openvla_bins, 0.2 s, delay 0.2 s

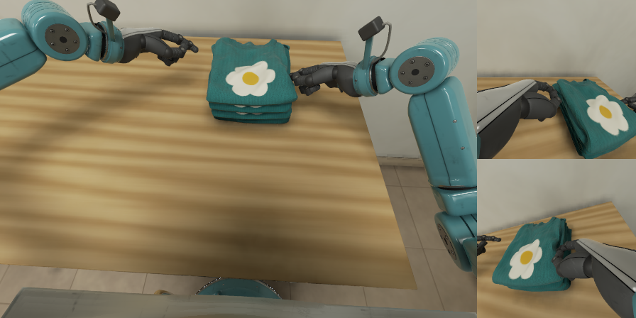R 111 -140 473, -85 34 41, 15 -58 80, 0, tips 33 78 94, 29 109 121, 5 40 64. L -113 -201 480, 76 42 50, -4 79 -61, 0, tips 33 -78 94, 28 -110 121, 5 -40 64. Base. Camera 1221, 0 -51 -86

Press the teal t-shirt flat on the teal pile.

129 126 125 128 128 128 0 128 128 128 128 128 128 128 128 128 128 128 128 128 128 128 0 128 128 128 128 128 128 128 128 128 128 128 128
